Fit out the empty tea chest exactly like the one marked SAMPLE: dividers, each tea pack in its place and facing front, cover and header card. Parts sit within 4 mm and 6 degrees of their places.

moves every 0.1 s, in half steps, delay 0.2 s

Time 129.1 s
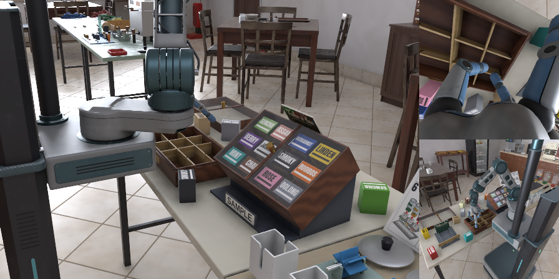C522 R467622602499600502504498600013t500484657i626500636m500516657r374500636e473505548

R435502602500560502500
R435504602500560500500
R434502602500562500500
R435502602500562500500
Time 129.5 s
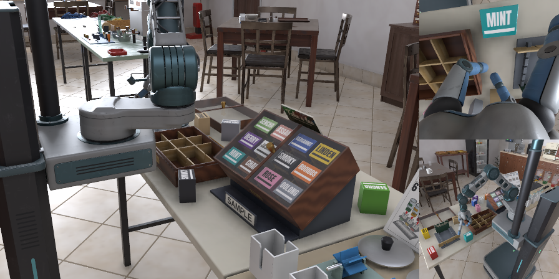C522 R453623624499600500548500588013t500484657i626500636m500516657r374500636e466513565

R438502595502558500500
R443504586502552500500
R458502567502540500500
R474500544502526500500
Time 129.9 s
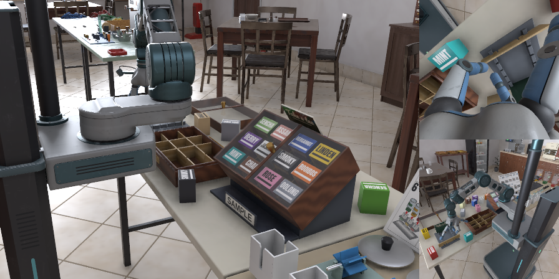C522 R438623645500600500582501558013t500484657i626500636m500516657r374500636e458522583

R488500521502512500500e492516512
hold
hold
hold
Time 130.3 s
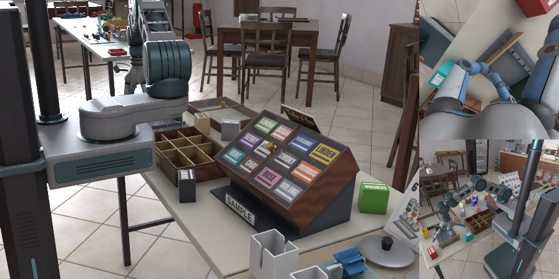C522 R433624653500600500590500543013t500484657i626500636m500516657r374500636e452527591

R500512500
R502526500
R500538500
R500542500
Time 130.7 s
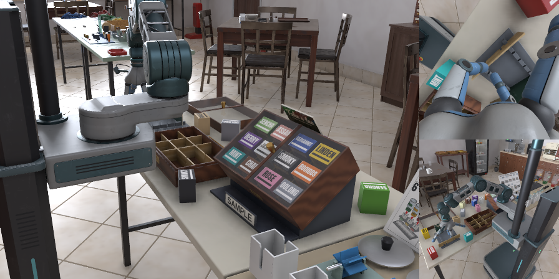C522 R433625653500600500590500544013t500484657i626500636m500516657r374500636e453528591

R500536500
R500528500
R500514500
hold
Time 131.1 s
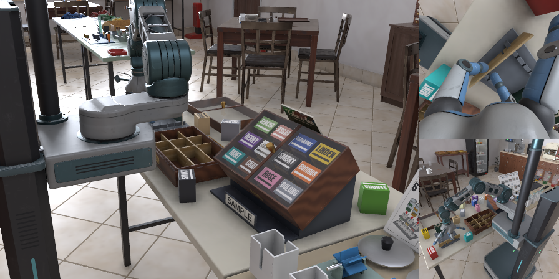C522 R433634653500600500590500544013t500484657i626500636m500516657r374500636e452532593

hold
Rt500504500i498500502m500496500r502500502
R500500500
Rt500505500
Rt500505500m500496500
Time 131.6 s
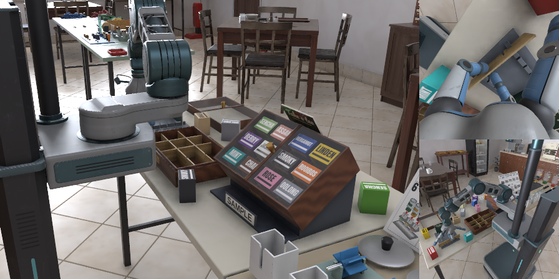C522 R433635653500600500590500544012t500485657i626500636m500516657r374500636e452533594

R500500500t500505500m500496500
Rt500505500m500496500
Rt500504498i499500501m500495497r501500501
Rt500510493i496500503m500484490r503500503
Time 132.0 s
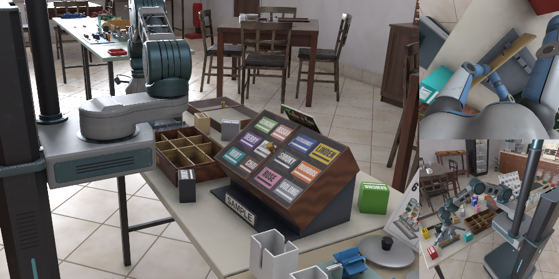C522 R433635653500600500590500544001t500491658i624500638m500511658r376500638e452533594

Rt500517488i494500505m500474481r505500505
Rt500518487i493500505m500472480r507500506
Rt500516490i505500496m500473481r496500496
Ri507500494r496500496
Rr495500495
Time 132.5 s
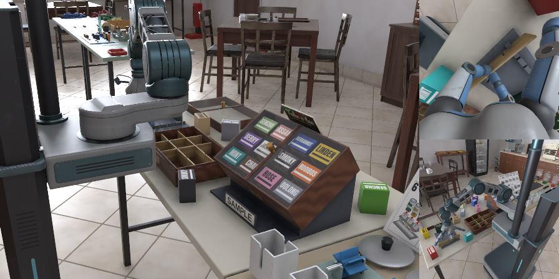C522 R433635653500600500590500544000t500493656i619500642m500510656r380500642e452533594

Rr496500496
hold
hold
hold
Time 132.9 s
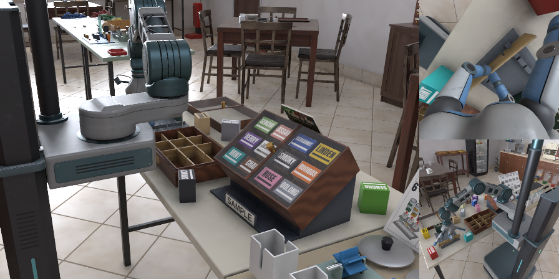C522 R433635653500600500590500544000t500493656i626500636m500510656r376500637e452533594

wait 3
R503480495
R509458484500494500500
R526448456500478500500
R545448426500464500500
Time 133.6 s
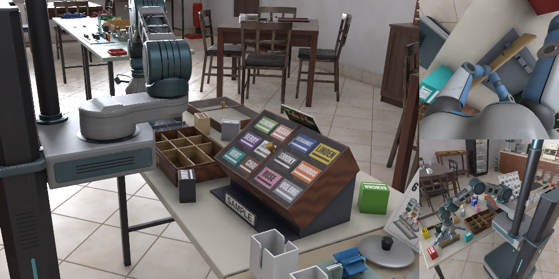C522 R433633653500600500590500544000t500493656i626500636m500510656r374500636e452532593

R558452406500456500500
R562460397498450500500
R564464395498448500500e541448403
R566464394498448500500
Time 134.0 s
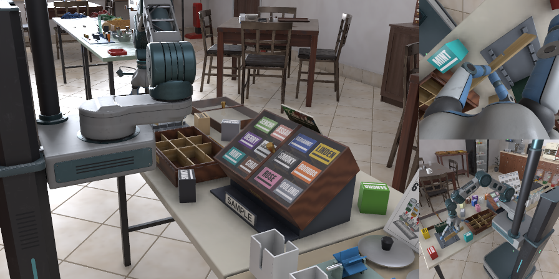C522 R442622639500600501577499563000t500493656i626500636m500510656r374500636e459520579

R565464392498448500500
R563468393496448501500
R563474393496448501500
R565478392498446500500
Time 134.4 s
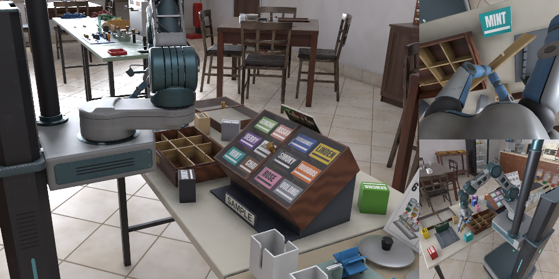C522 R455616620499600501552499586000t500493656i626500636m500510656r374500636e468508558

R567488390498446500500
R567498388498446500500
R567510392498446500500
R565520392498448498500
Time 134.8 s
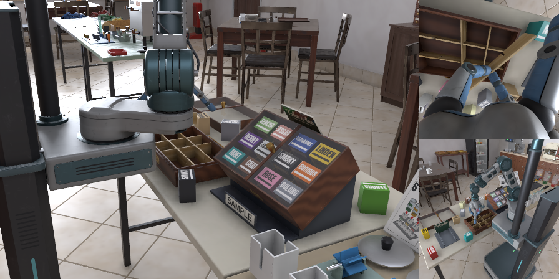C522 R471610594499600501509500600000t500493656i626500636m500510656r374500636e474500538

R560530397500452498500
R554534409500456500500
R539534436498468500500
R522532465498482500500
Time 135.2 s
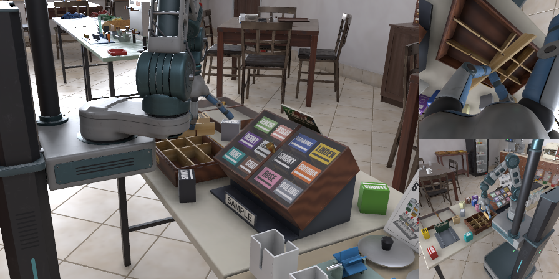C522 R485614571499600500471499596000t500493656i626500636m500509656r374500636e477496523

R510520486
hold
hold
hold
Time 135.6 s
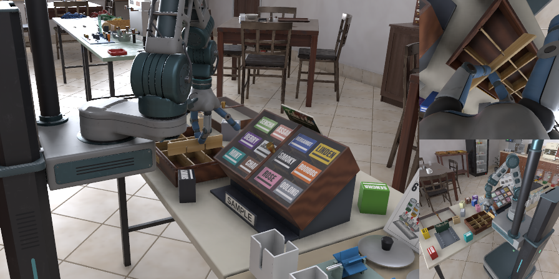C522 R491620562498600500456499590000t500493656i626500636m500509656r374500636e480497522

hold
hold
R500500500502500500500
R500502502506500501500
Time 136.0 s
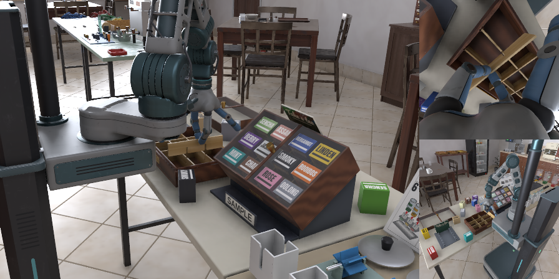C522 R492621562498600499456500590000t500493656i626500636m500509656r374500636e479497522

R498502500506500501500
R500502500504500501500
hold
R500500500502500500500
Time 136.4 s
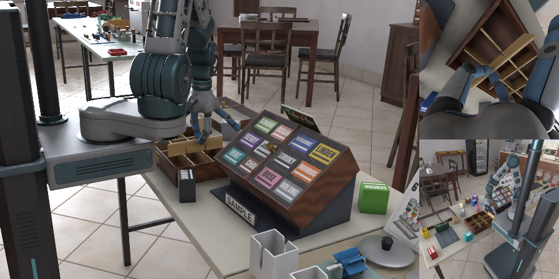C522 R491621562498600503456497590000t500493656i626500636m500509656r374500636e479497521

hold
hold
hold
R500504500498500502500
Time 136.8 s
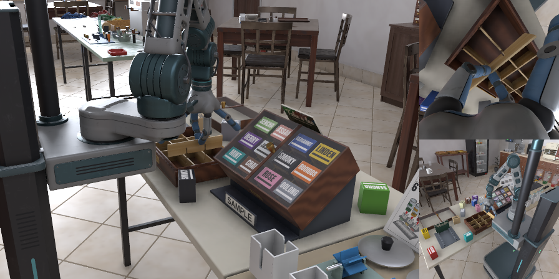C522 R491621562498600504456495590000t500493656i626500636m500509656r374500636e479497520

R500506498e500510502
R502508500
R500508498
R500510500
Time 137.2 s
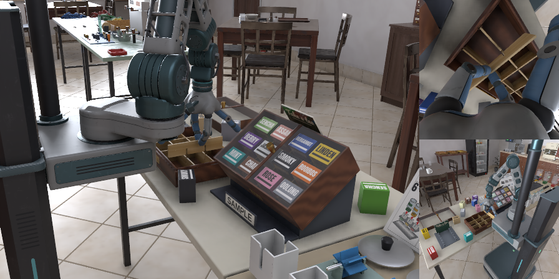C522 R491622562497600503456496590000t500493656i626500636m500509656r374500636e480498520

R500510500
R500508500
R500508500
hold
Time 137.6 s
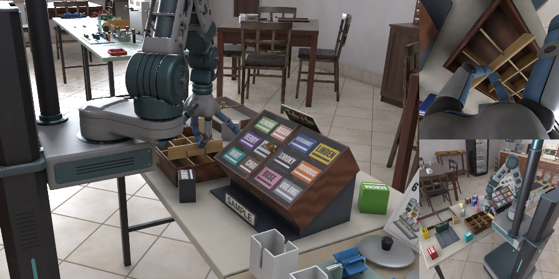C522 R491624562497600503456496590000t500493656i626500636m500509656r374500636e480499522

hold
R500500500
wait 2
R500504500
R500510500
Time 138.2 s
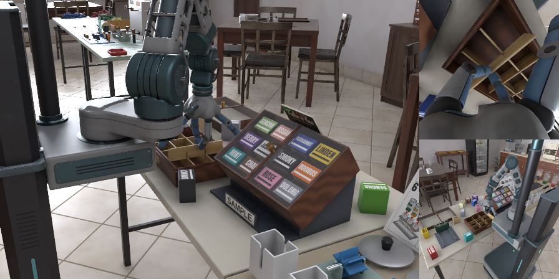C522 R491625562497600503456496590000t500493656i626500636m500509656r374500636e480499523

R500512500
R500510500
R500510500
R500510500
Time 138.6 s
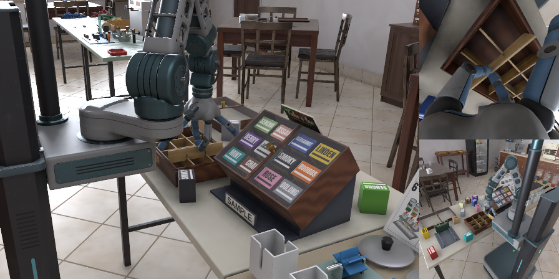C522 R491626562497600503456496590000t500493656i626500636m500509656r374500636e481500524

R500510500
R500510500
R500510500
R500510500
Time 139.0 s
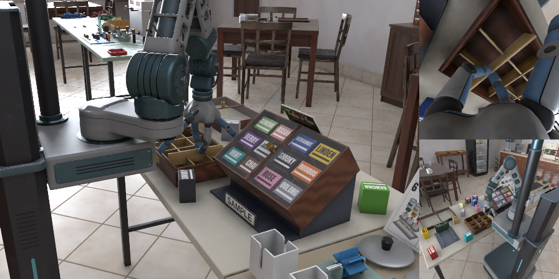C522 R491629562497600503456496590000t500493656i626500636m500509656r374500636e482501526

R500510500
R500512500
R500512500
R500510500
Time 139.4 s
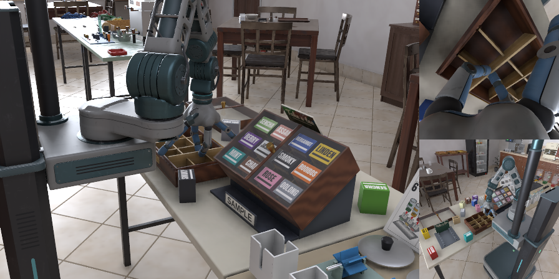C522 R491631562497600503456496590000t500493656i626500636m500509656r374500636e482502528

R500510500
R500510500
hold
hold
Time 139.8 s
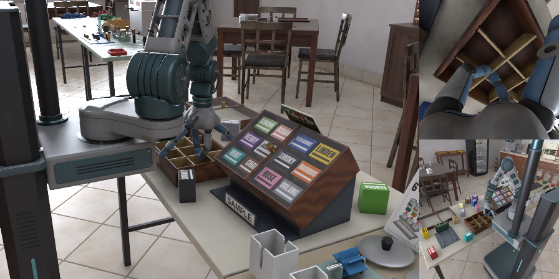C522 R491634562497600503456496590000t500493656i626500636m500509656r374500636e483504530

hold
Rt500493499m500505500
hold
Rt500493499
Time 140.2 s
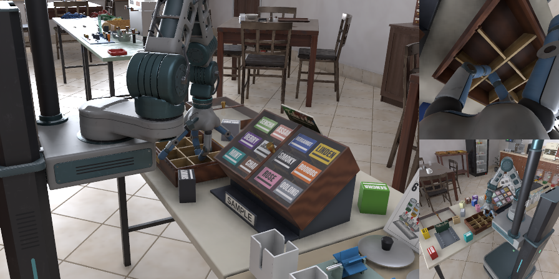C522 R491634562497600503456496590000t500493656i626500636m500509656r374500636e483504530

Rt500492501m500505500
Rt500497502m500504501
Rt500500502m500502501
hold
